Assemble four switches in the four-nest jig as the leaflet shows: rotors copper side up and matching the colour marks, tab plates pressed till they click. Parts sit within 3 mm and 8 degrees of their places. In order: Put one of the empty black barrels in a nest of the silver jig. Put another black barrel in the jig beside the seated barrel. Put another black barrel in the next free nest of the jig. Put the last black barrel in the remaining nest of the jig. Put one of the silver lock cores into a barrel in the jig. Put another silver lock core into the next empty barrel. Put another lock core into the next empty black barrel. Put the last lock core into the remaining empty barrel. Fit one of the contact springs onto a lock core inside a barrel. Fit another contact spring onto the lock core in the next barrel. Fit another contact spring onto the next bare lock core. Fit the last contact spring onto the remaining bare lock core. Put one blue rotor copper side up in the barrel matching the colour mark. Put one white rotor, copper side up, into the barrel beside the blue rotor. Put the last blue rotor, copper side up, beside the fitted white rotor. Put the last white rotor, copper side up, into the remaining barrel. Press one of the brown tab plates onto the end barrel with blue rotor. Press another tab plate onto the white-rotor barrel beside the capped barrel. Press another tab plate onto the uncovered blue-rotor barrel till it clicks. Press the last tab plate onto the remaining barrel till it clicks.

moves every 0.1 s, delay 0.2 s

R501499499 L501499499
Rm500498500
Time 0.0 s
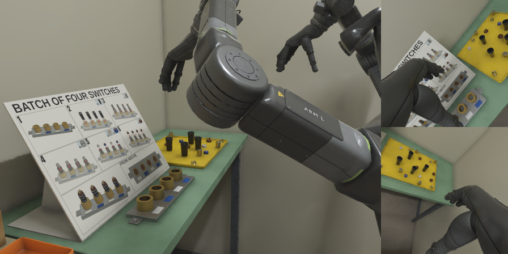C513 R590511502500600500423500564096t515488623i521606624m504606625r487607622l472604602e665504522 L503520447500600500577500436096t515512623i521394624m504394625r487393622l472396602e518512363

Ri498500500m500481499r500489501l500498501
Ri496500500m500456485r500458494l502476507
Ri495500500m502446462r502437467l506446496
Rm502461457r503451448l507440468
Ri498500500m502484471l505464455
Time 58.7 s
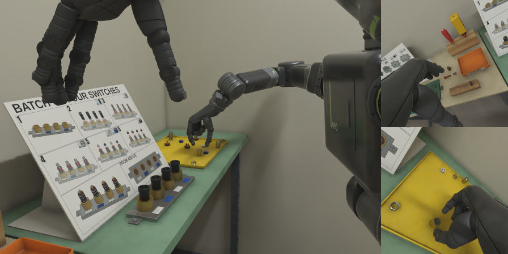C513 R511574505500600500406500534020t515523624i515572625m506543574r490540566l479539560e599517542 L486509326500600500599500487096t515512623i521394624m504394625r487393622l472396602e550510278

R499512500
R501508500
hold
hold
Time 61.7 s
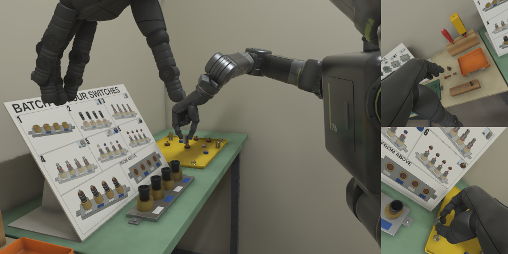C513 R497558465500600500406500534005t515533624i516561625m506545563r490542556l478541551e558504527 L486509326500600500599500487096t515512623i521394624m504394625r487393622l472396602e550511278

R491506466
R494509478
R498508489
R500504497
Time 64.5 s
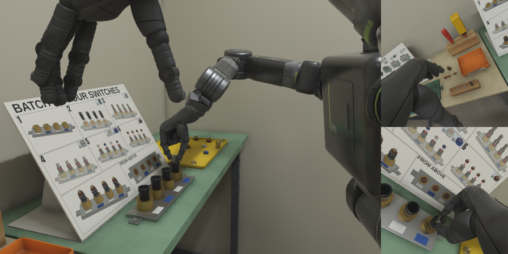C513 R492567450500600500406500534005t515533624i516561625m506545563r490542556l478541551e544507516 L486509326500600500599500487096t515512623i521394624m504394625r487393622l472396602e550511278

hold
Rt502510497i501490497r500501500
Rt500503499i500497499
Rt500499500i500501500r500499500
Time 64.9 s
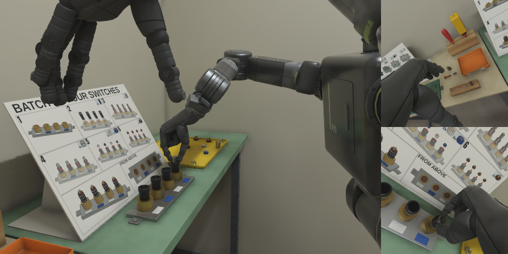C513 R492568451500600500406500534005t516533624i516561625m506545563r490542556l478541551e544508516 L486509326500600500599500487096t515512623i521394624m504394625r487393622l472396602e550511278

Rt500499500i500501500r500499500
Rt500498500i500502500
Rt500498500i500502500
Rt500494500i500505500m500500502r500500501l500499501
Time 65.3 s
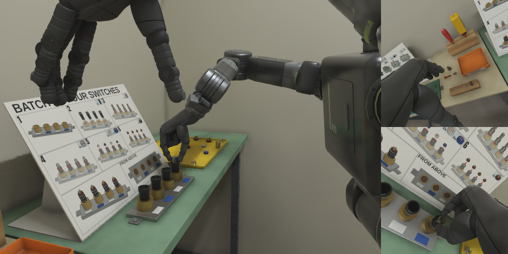C513 R492568451500600500406500534008t515531624i516563625m506545563r490542556l478541551e544508516 L486509326500600500599500487096t515512623i521394624m504394625r487393622l472396602e550511278

Rt500494500i500505500r500498503l500499503
Rm500498507r500499506l501498506
Rm500498508r500499504
R501498501i499501500m500499507
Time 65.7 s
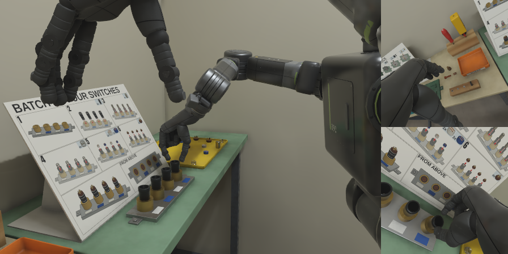C513 R492568451500600500406500534016t515525624i516568625m506544566r490540559l478540554e544508516 L486509326500600500599500487096t515512623i521394624m504394625r487393622l472396602e550511278

R501492501m500501504r500500502l500500502
R501485504m500501502e504491502
R499480513r500500502l500500502e511489509
R498480525m500500501r500500502l500500502e518491515
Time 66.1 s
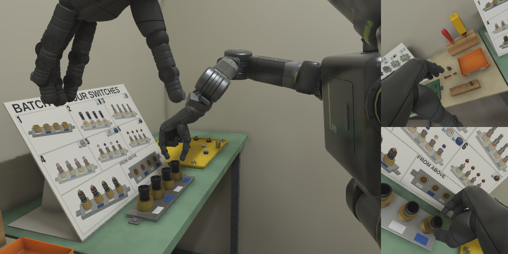C513 R492565451500600500406500534017t515525624i515569625m506543573r490540563l479539558e544506516 L486509326500600500599500487096t515512623i521394624m504394625r487393622l472396602e550511278

R496484539r500500502e527497524
R494490549r500500502e533503529
R492495555e535506528
R491498557e535509526
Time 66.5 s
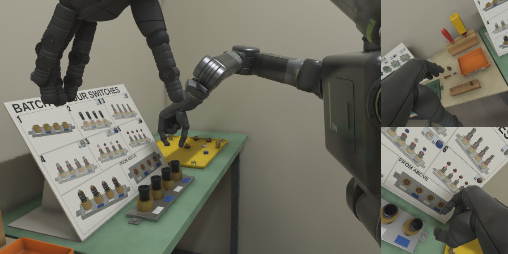C513 R490559464500600500406500534017t515525624i515569625m506543574r490540565l478539559e554504524 L486509326500600500599500487096t515512623i521394624m504394625r487393622l472396602e550511278

R490498557e532509521
R488499556e528509517
R485498555e524506513
R484500554e518505509
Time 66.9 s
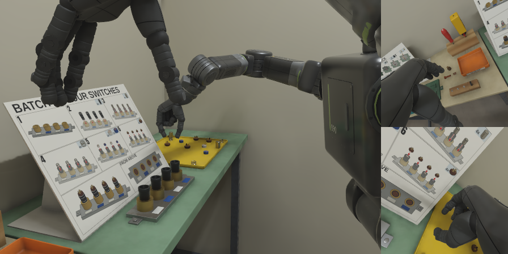C513 R486559486500600500406500534017t515525624i515569625m506543574r490540566l478539560e567508533 L486509326500600500599500487096t515512623i521394624m504394625r487393622l472396602e549511278

R483499554e514505507
R482499553e508505504
R480500553e503505502
R479501551e500501500
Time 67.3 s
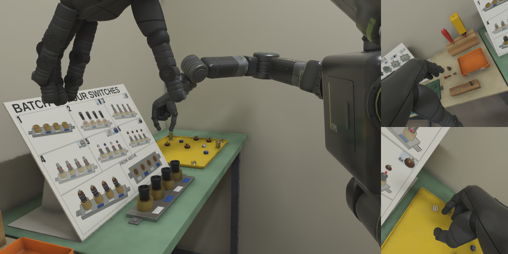C513 R479559508501600500406501534017t515525624i515569625m506543574r490540566l478539560e573510536 L486509326500600500599500487096t515512623i521394624m504394625r487393622l472396602e550511278

R480507549
R481512545
R485521536
R489527525
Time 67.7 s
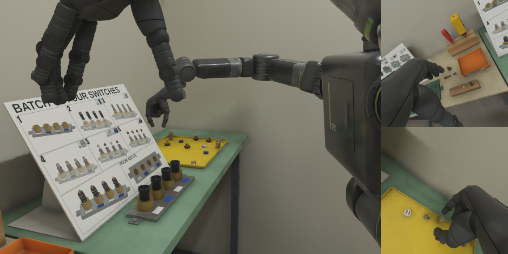C513 R471562528501600500406501534017t515525624i515569625m506543574r490540566l478539560e571511535 L486509326500600500599500487096t515512623i521394624m504394625r487393622l472396602e550511278

R494527514
R498521506
R500511501
hold
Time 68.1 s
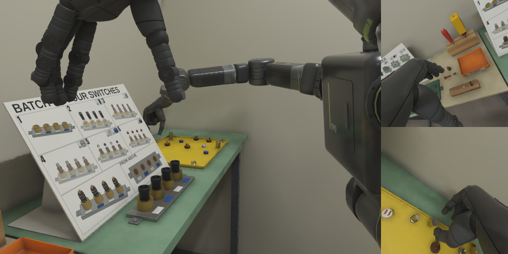C513 R468572535501600500406501534017t515525624i515569625m506543574r490540566l478539560e569515535 L486509327500600500599500487096t515512623i521394624m504394625r487393622l472396602e550511278

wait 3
R501499500
R501500500
R500505501
R498511501
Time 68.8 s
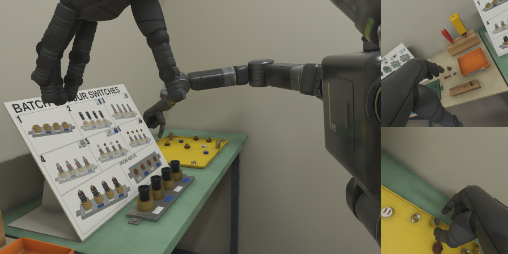C513 R468573535500600500406500534017t515525624i515569625m506543574r490540566l478539560e569516535 L486509326500600500599500487096t515512623i521394624m504394625r487393622l472396602e550511278

R498514501
R500512500
R502507500
hold
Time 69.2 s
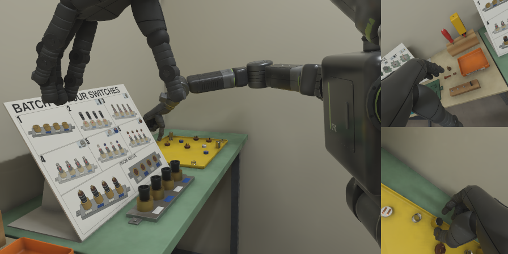C513 R467578535500600500406500534017t515525624i515569625m506543574r490540566l478539560e568518534 L486509326500600500599500487096t515512623i521394624m504394625r487393622l472396602e550511278

hold
hold
hold
hold
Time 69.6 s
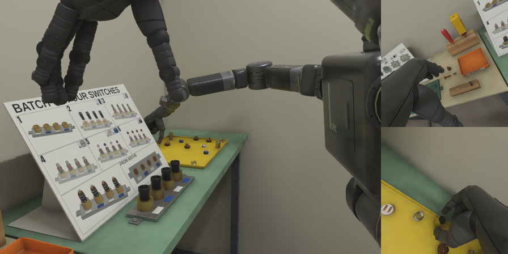C513 R467579535500600500406500534017t515525624i515569625m506543574r490540566l478539560e568518534 L486509326500600500599500487096t515512623i521394624m504394625r487393622l472396602e550511278

hold
R500498499
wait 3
Rt500503500i500497500
Rt500508500i501491500
Rt500509500i501490500
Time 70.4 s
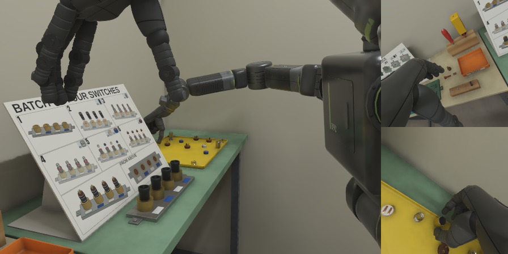C513 R467579535500600500406500534016t515525624i515569626m506543574r490540566l478539560e568518534 L486509326500600500599500487096t515512623i521394624m504394625r487393622l472396602e550511278

Rt500505499i500495499r500500499
Rt500499500i500498500r499500500
Rt500505498i501494498m500500499r500500499
Rt501511497i502488496m500500497r500500497l501500497
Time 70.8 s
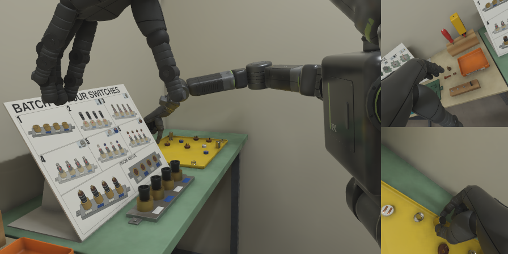C513 R467579535500600500406500534007t515531624i515562626m506543574r490540566l478539560e568518534 L486509326500600500599500487096t515512623i521394624m504394625r487393622l472396602e550511278

Rt501514496i502486495
R501498500m500500497r500500497
R501493500m500500497r500500497l501500498
R501486499i502488496m500500497l501501498
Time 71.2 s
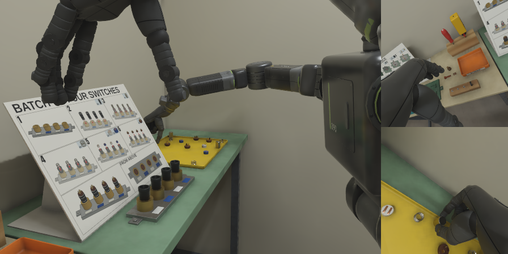C513 R467579535500600500406500534005t515532624i516560625m506544571r490540562l479539557e568518534 L486509326500600500599500487096t515512623i521394624m504394625r487393622l472396602e550511278

R501476498m500500497r500500497l500500498e501490500
R503468496m500500497l500500498e503487501
R505460489m500500497r500501497l500500498e504484501
R508459481
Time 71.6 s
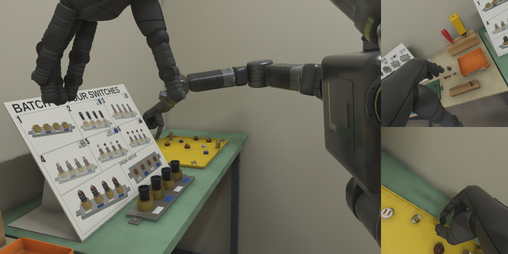C513 R467571535500600500406500534005t515532624i516560625m507544567r490540559l479539554e568514534 L486509327500600500599500487096t515512623i521394624m504394625r487393622l472396602e550510278

R510461469m500500497l500501498
R514470460
R517480452m500501498r499501499l500501499
R518488448
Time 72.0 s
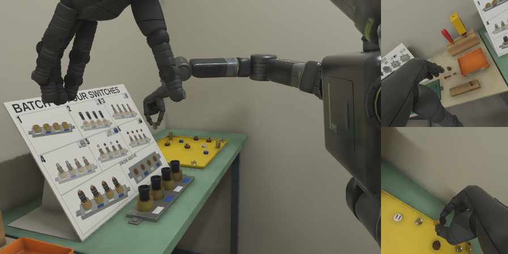C513 R471557524500600500406500534005t515532624i516560625m507544564r490541557l479540552e571510535 L486509326500600500599500487096t515512623i521394624m504394625r487393622l472396602e550511278

R519495446e495494497
R518498445r500502499l500501499e492491495
R517499445
R516499445
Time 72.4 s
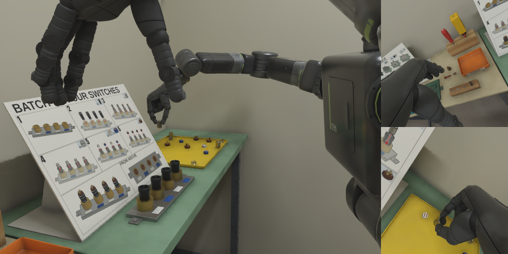C513 R477554502500600500406500534005t515532624i516560625m507545563r490542556l478541551e570507534 L486509326500600500599500487096t515512623i521394624m504394625r487393622l472396602e550511278

R515499444
R513499444
R511499444e471489479
R510500444e469488475
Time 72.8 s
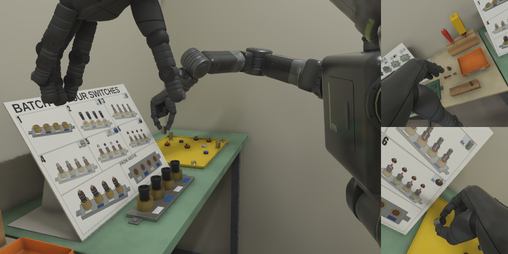C513 R482554480500600500406500534005t515532624i516560625m507545563r490543556l478542551e561505529 L486509326500600500599500487096t515512623i521394624m504394625r487393622l472396602e550511278

R509499444e468488472
R508499443e466490467
R506501444
R505504446
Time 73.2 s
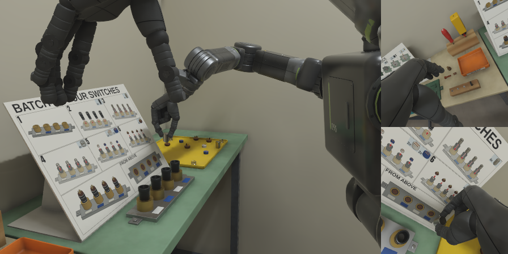C513 R485554458500600500406500534005t515532624i516560625m507545563r490543556l478542551e549500519 L486509326500600500599500487096t515512623i521394624m504394625r487393622l472396602e550511278

R505510455
R504514464
R503516479
R502515490e492505489
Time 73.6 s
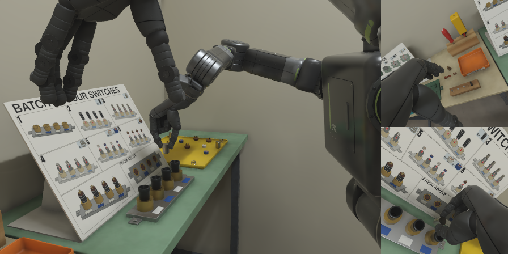C513 R487558439500600500406500534005t515532624i516560625m507545563r490543556l478542551e537501505 L486509326500600500599500487096t515512623i521394624m504394625r487393622l472396602e550511278

R501509498
R501503500
hold
hold
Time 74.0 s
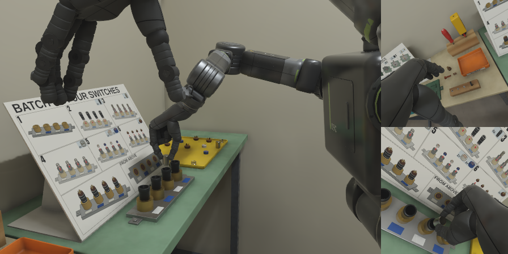C513 R487562436500600500406500534005t515532624i516560625m507545563r490543556l478542551e535502503 L486509326500600500599500487096t515512623i521394624m504394625r487393622l472396602e550511278

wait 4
R502499502
hold
R501499501
hold
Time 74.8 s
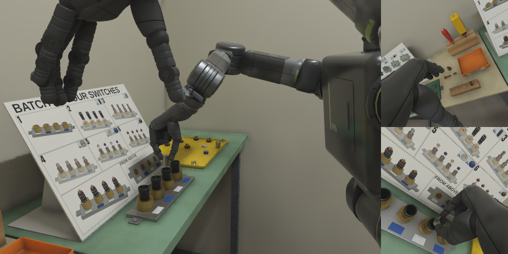C513 R487562436500600500406500534005t515532624i516560625m507545563r490543556l478542551e535502503 L486509326500600500599500487096t515512623i521394624m504394625r487393622l472396602e550511278

hold
R501500501
R501503501
R500505501
R500505500
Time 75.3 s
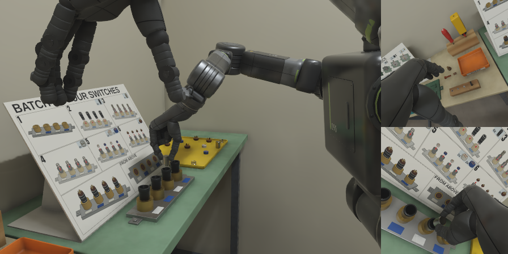C513 R487563436500600500406500534005t515532624i516560625m507545563r490543556l478542551e535502503 L486509326500600500599500487096t515512623i521394624m504394625r487393622l472396602e550511278

R501504500t502514496
R501504501
R501504501
R501504501
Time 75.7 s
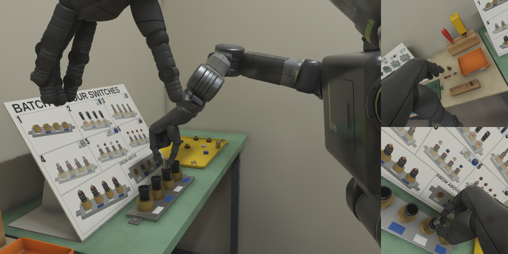C513 R487565436500600500406500534005t516532624i516560625m507545563r490543556l478542551e535504503 L486509326500600500599500487096t515512623i521394624m504394625r487393622l472396602e550511278

R501504501
R501504501
R501503501
hold
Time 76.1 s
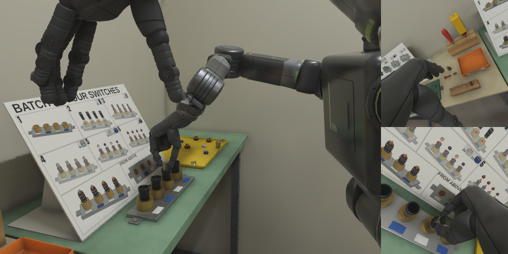C513 R487567436500600500406500534005t516532624i516560625m507545563r490543556l478542551e534505503 L486509326500600500599500487096t515512623i521394624m504394625r487393622l472396602e550511278

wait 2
Rt501507498i501493498
Rt500501500i500499500
Rt500499500i500501500
Rt500499500i500501500
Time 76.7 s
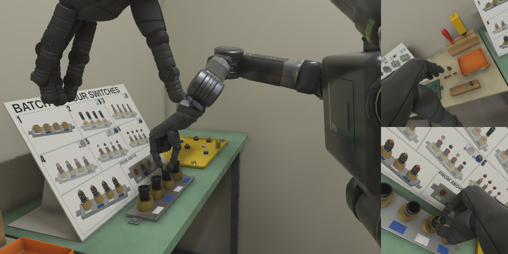C513 R487568436500600500406500534006t516532624i516560625m507545563r490543556l478542551e534505503 L486509326500600500599500487096t515512623i521394624m504394625r487393622l472396602e550511278

Rt500498500i500502500
Rt500498500i500502500
Rt500495500i500506500m500500502r500499502l500499501
R501500500t500495500m500499507r500498506l501498505
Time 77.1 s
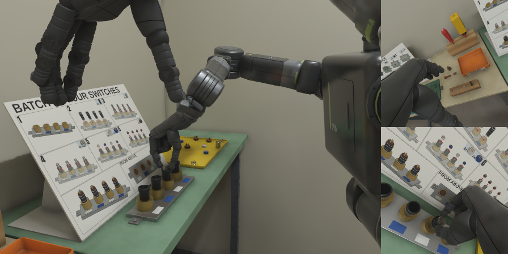C513 R487568436500600500406500534009t516530624i516563625m507545563r490543556l478542551e534505503 L486509326500600500599500487096t515512623i521394624m504394625r487393622l472396602e550511278

Ri500504500m500500506r500499504l500499504
Ri499502500m499500506r500497504l500500504
Rm499499505r500498504l501499504
Rm500499504l501499504
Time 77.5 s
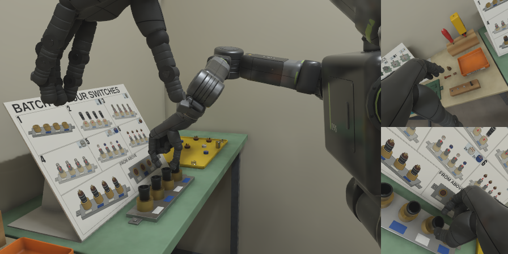C513 R487568436500600500406500534017t515525624i516568626m507544569r490541560l478540555e534505502 L486509326500600500599500487096t515512623i521394624m504394625r487393622l472396602e550511278

R501495502m500500502
R501487503m500501501r500500502
R501479509r500501501l500500501
R500473520m500500501r500501501e514486517
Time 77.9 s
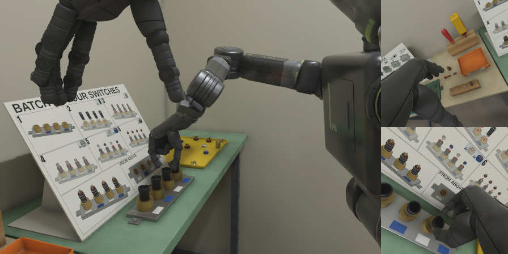C513 R487567436500600500406500534017t515525624i515569626m506543573r490539564l479539559e535505503 L486509326500600500599500487096t515512623i521394624m504394625r487393622l472396602e550511278

R499474534e522488528
R499479548e529494535
R498486557e535501541
R498492561e538505540
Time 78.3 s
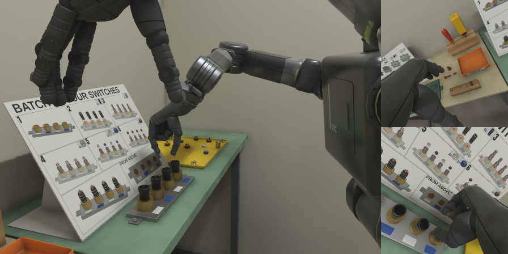C513 R486558445500600500406500534017t515525624i515569626m506543574r490540566l478539560e543501512 L486509326500600500599500487096t515512623i521394624m504394625r487393622l472396602e550511278

R498497562e538508536
R498498561e538507531
R498499561
R498498561
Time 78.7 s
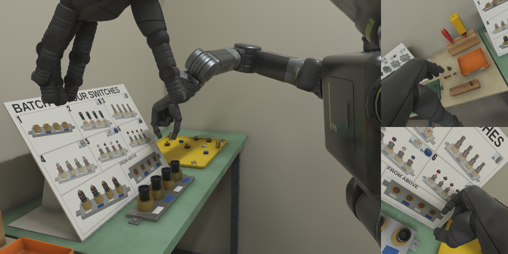C513 R485555469500600500406500534017t515525624i515569626m506543574r490540566l478539560e558503527 L486509326500600500599500487096t515512623i521394624m504394625r487393622l472396602e550511278

R498500561
R497499561
R497499561e531507515
R498499562e527505511
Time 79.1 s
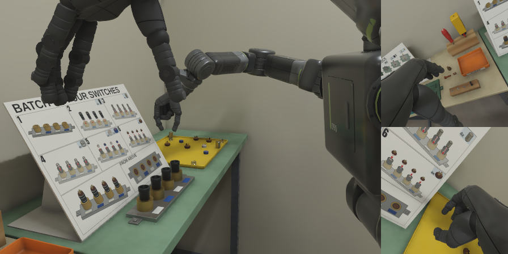C513 R484555493500600500406500534017t515525624i515569626m506543574r490540566l478539560e572508535 L486509326500600500599500487096t515512623i521394624m504394625r487393622l472396602e550511278

R498499561
R498498561
R498499561
R498499561
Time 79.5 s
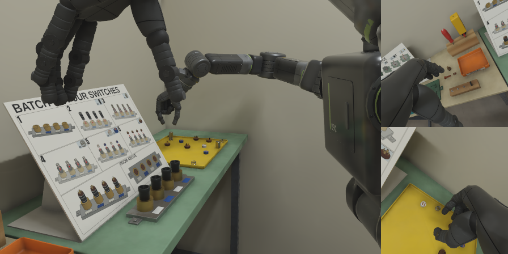C513 R483555518500600500406500534017t515525624i515569626m506543574r490540566l478539560e581510539 L486509326500600500599500487096t515512623i521394624m504394625r487393622l472396602e550511278

R497500561
R497502561e502500501
R498507559
R498513557
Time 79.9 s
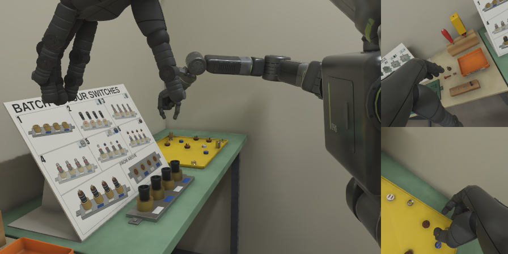C513 R482555542500600499406501534017t515525624i515569626m506543574r490540566l478539560e584512540 L486509326500600500599500487096t515512623i521394624m504394625r487393622l472396602e550511278

R498522550
R499531540
R499534526
R500529513
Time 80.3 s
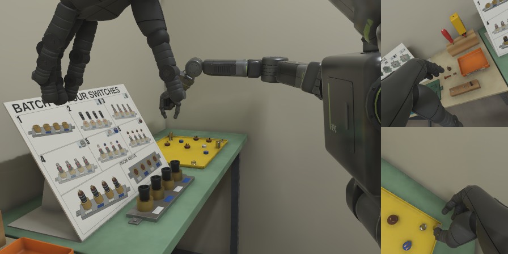C513 R481562564500600499406501534017t515525624i515569626m506543574r490540566l478539560e580514539 L486509327500600500599500487096t515512623i521394624m504394625r487393622l472396602e550511278

R500519504
hold
R501501499
hold
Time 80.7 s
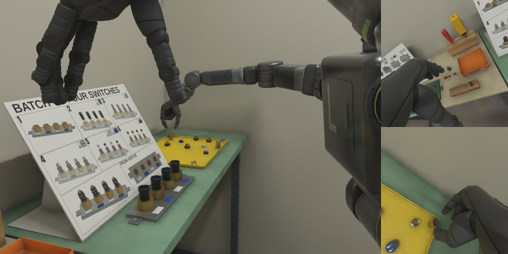C513 R481573569500600500406500534017t515525624i515569626m506543574r490540566l478539560e578518539 L486509327500600500599500487096t515512623i521394624m504394625r487393622l472396602e550511278

hold
hold
hold
R501498499
R501498498
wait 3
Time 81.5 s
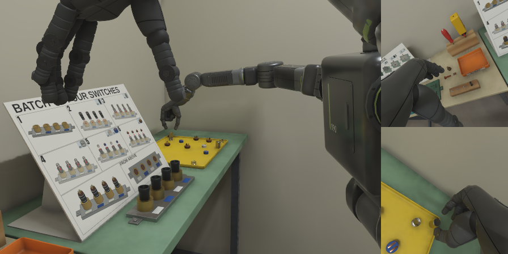C513 R481573569500600500406500534017t515525624i515569626m506543574r490540566l478539560e579518539 L486509327500600500599500487096t515512623i521394624m504394625r487393622l472396602e550511278

R500505500
R500511500
R500514500
R500511500
R501506499
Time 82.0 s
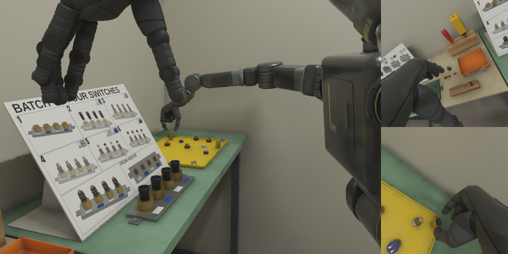C513 R481576569500600500406500534017t515525624i515569626m506543574r490540566l478539560e578519538 L486509327500600500599500487096t515512623i521394624m504394625r487393622l472396602e550511278

R501502499
hold
hold
hold
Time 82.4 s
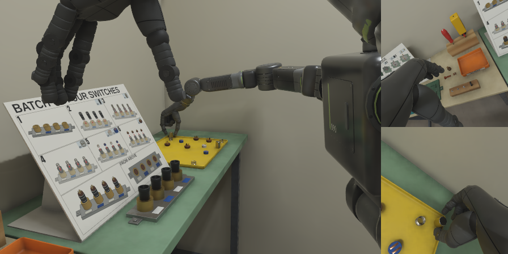C513 R481579569500600500406500534017t515525624i515569626m506543574r490540566l478539560e578519538 L486509327500600500599500487096t515512623i521394624m504394625r487393622l472396602e550511278

Rt499505500i500494500
Rt500511500i501488500
Rt500507500i501492500
Rt501505499i501494498m500500499l500500499
Rt501510497i502490496m500500497r500500497l500500497
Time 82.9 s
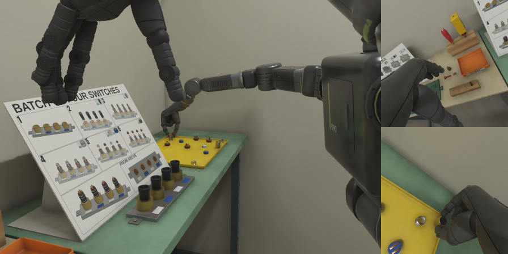C513 R481579569500600500406500534006t515531625i516561626m506543574r490540566l478539560e578519538 L486509327500600500599500487096t515512623i521394624m504394625r487393622l472396602e550511278

Rt501514495i502487495l501500497
R501495499m500500497r500500497
R501489499t501513496m500500497r500500497l501501498
R501480498m500500497l501501498e503491500
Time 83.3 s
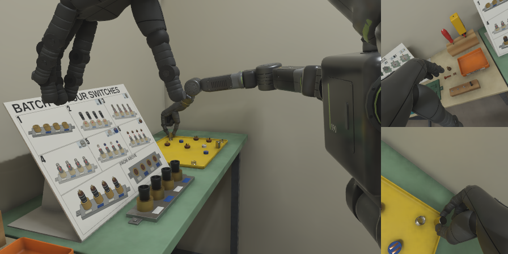C513 R481579569500600500406500534004t515533624i516560625m506544571r490540563l479539557e578519538 L486509327500600500599500487096t515512623i521394624m504394625r487393622l472396602e550511278

R502471495m500500497r500500497l500500498
R503464485m500500497r500500497l500500498
R504462472
R504465459t502513496m500500497r500501498l500501498
